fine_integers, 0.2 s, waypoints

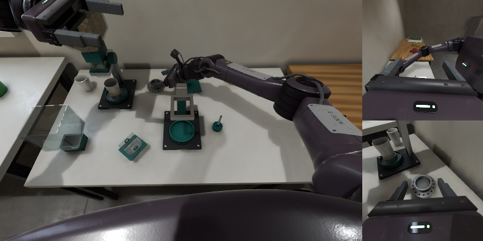R 704 8 58, 43 73 -53, 86 -50 0, 80. L 474 88 425, -25 -97 -7, -97 25 0, 110. Base. Camera 126 -9 588, 53 -8 -84, -14 -99 0
70401,791,5832,-20744,-11905,-11467,7991,47379,8831,42541,10637,-13748,9932,11000,0,0,0

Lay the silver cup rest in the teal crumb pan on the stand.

70396,685,5880,-20741,-11900,-11469,7991,47371,8821,42546,10638,-13759,9935,11000,4,15,-1
